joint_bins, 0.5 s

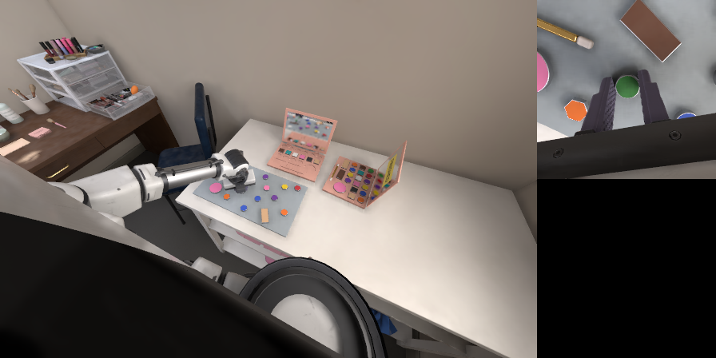R joints -101 104 111 123 -74 -57 -67, 575 314 27, 23 17 -96, 63 -78 1, 26. Torso joints 617. Base. Camera 238 32 622, 56 27 -78, 43 -90 0

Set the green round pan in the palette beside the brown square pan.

134 138 114 121 104 126 149 47 128 128 128 128
